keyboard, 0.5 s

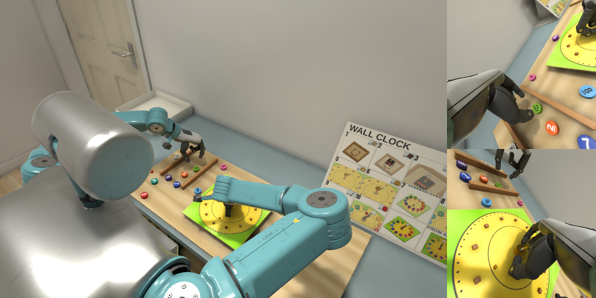R -6 760 638, 1 100 0, 23 0 97, 18, tips 17 23 107, 19 69 109, 7 44 66. L -143 720 854, 0 100 0, -90 0 -43, 21, tips 15 -22 124, 15 -72 126, 6 -44 74. Base. Camera 801, -3 62 78, 100 4 0

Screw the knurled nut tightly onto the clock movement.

R> a1 q35 x2 middle 0 0 4 L> x1
